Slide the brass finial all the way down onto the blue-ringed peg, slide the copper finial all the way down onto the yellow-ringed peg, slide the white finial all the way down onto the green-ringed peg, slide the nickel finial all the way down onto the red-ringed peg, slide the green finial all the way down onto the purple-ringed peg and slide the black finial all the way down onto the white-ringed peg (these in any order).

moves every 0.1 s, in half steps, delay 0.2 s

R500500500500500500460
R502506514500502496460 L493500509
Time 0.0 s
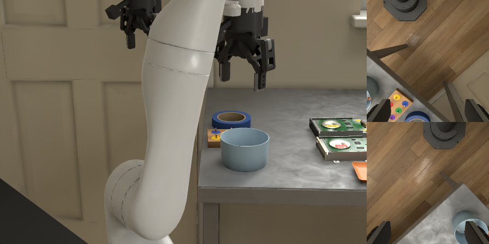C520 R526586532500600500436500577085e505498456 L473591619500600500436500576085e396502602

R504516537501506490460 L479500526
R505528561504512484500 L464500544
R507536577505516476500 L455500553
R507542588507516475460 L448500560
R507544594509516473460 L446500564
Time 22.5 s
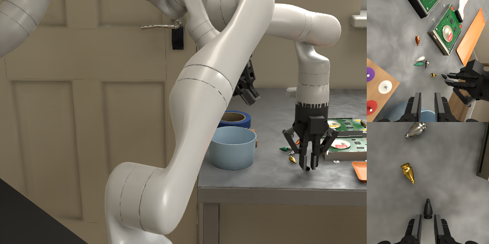C520 R572650576500600495600500506016e524546522 L542622618557572461548432444017e431530623

hold
hold
hold
R502500500500500500492
hold
R500500500
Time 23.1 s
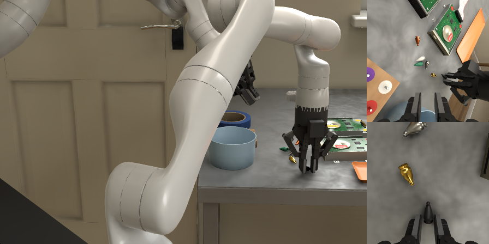C520 R572652576500600495600500506016e524547523 L542622618557572461548432444017e431530623

hold
hold
hold
hold
R500500500500500500496
R500500500500500500504
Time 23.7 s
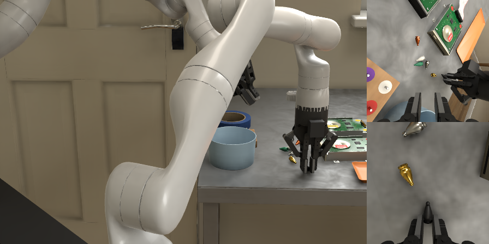C520 R572652576500600495600500506010e524547523 L542622618557572461548432444017e431530623

hold
hold
hold
hold
hold
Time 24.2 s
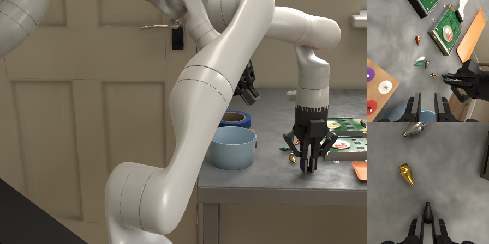C520 R572652576500600495600500506010e524547523 L542622618557572461548432444017e431530623

R500484500
R500468502502498500500
R495454511511490507500 L498500500
R488454519518482516500
R482458528522480517500 L500500500
R475464539526478517500
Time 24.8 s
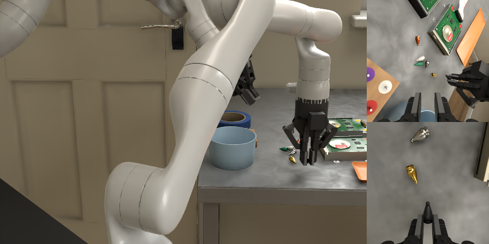C520 R571646577498600499600502509010e524544520 L542622618557572461548432444017e431530623

R471472543526478517500
R475476543526480515500
R472478547528480516500
R468484546531480514500
R470488547531480514500
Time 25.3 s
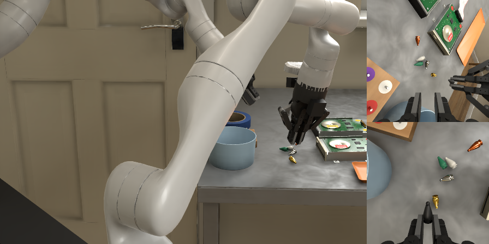C520 R564637587481596519594513531010e532540512 L542622618557572461548432444017e431530623

R468488546531480512500
R470490549531482510500
R468492546531484510500e526514489 L500500500498500500500
R473494541533484510500e530518488 L498502504493500495500
R478496536533484510500 L495506505487500488500
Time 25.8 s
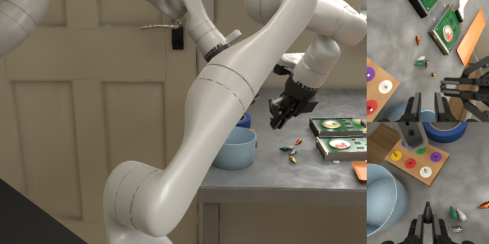C520 R555632601465585540584510552010e540542508 L542622618557572461548432444017e431530623

R485498524527488507500 L495508505487500488500
R488500515520492504500 L498506500489500493500
R495498507512496501500 L500498500495500495500
R498500502
hold
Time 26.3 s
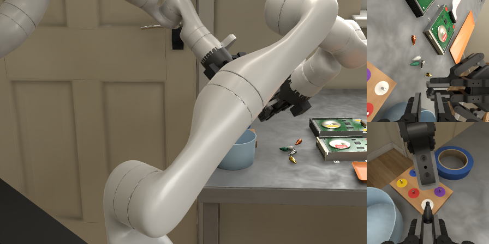C520 R550631609453569555576501565010e547546504 L542623619562564455542424451017e428533631

R500502500
L500502498
L505506493
L510510485
L514514484
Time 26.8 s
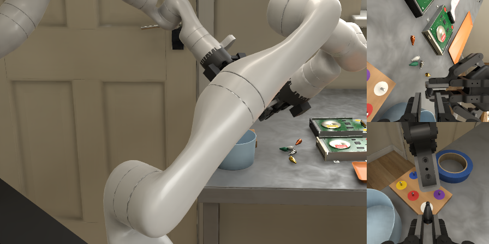C520 R550631609453568556576500565010e548546504 L542623619562563454542423451017e428534632

L514514486
L511510489
L509508491
hold
L502504498
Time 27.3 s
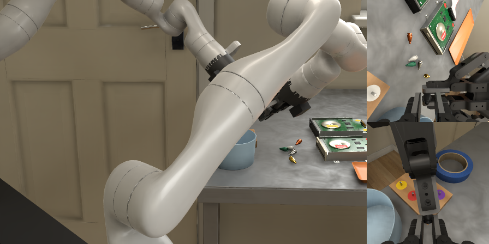C520 R549631609453568556576500565010e548546504 L545627615562563454542423451017e431536631

hold
L500502500500500500490
hold
L500500500
hold
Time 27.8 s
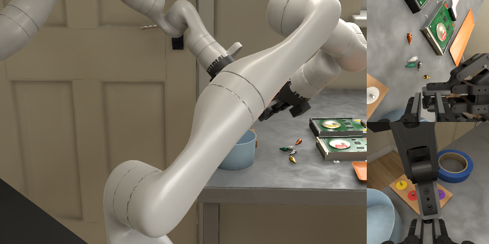C520 R549631609453568556576500565010e548546504 L546627615562563454542423451017e431536631

hold
hold
hold
L500500500500500500497
hold
hold
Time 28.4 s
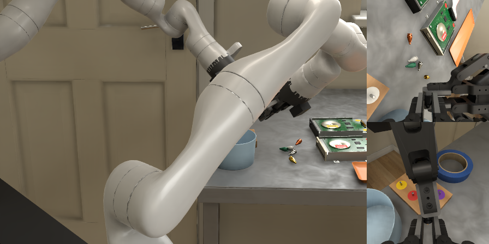C520 R550631609453568556576500565010e548546504 L546627615562563454542423451009e431536631

R500500500500500500510
R500500500500500500506
hold
hold
hold
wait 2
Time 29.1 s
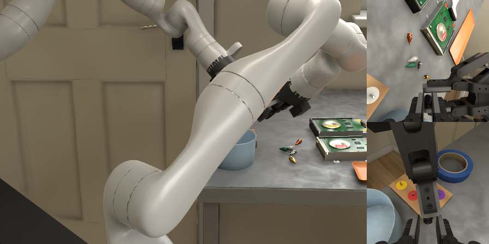C520 R550631609453568556576500565018e548546504 L546627615562563454542423451009e431536631

hold
R505498495 L498496502
R512492485 L495492505
R523492473493500495500 L491492511505500505500
R533500460481504488500 L488500513516498514500
R538508452472506480500 L491506507526498519500
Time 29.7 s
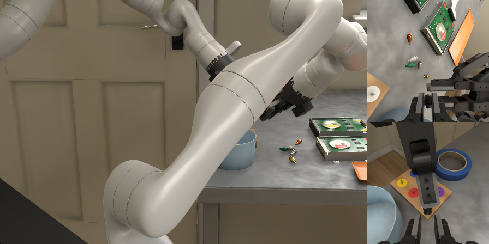C520 R552630607453569555576500565017e548546503 L545626616562564454542424451009e431536631

R542512451471506476500 L496512503528500521500
R542514453471506476500 L495518507528500521500
R542518453471508476500 L495518505530500522500
R538520456471508474500 L498516504529500524500
R531522461471508474500 L498518502527498523500
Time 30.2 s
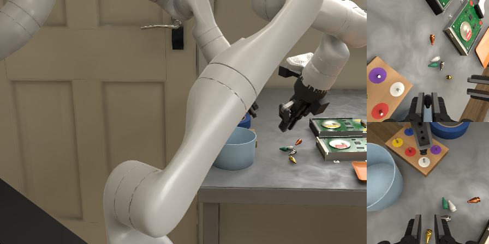C520 R563633594471588538580501560017e541539504 L542630618549583472555446436009e437529616

R523520473473506477500 L498522504527498523500
R516514484478504481500 L498522500527500523500
R507512493485516490500e466508532 L498518500525500523500
R500508498490536501500e471506527 L498512500520500519500
R500502500493550505500 L500508502516500514500
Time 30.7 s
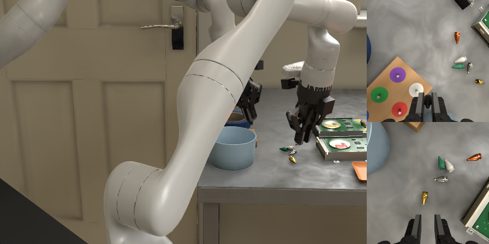C520 R570638586491598518584498554017e531538512 L542635619529595494564476427009e448530598

R500500500495554507500 L500510502514500514500
R498502500497552510500 L500508498513502512500
R500502500497552508500 L500506500509500509500
R500502500495554507500 L500502500507500507500
R498498502497554508500 L498504500507500507500
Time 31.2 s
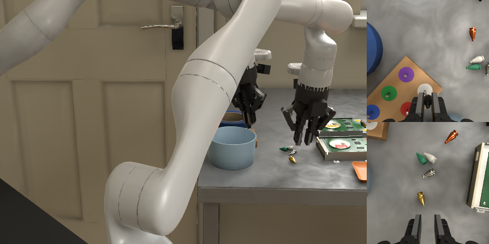C520 R570638586493598516599506509017e526539516 L541637619517598507565494424009e456536589

R502500498497552508500 L498504498505500505500
R500500500497552510500
R498500502495552509500
R500502500495552509500
R502500500497554508500
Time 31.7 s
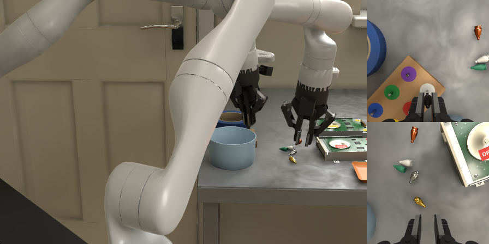C520 R570638586493598516590514458017e524539517 L541638619513598511565500424009e459538586

R502500500497554508500e485502510
R498498502497552508500
R500500500495552507500
R502502498495552509500
R500500500497552510500
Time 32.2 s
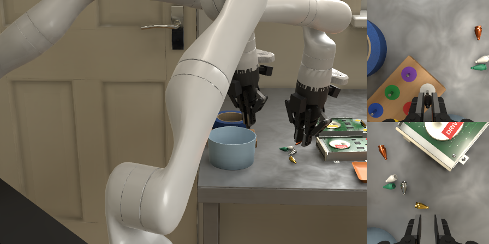C520 R570638586493598516555517419017e520540520 L541638619513598511565500424009e459538586

R498500500497552508500
R498500500497552508500
R500500500495552507500
R502500498495550507500
R500500502497550510500
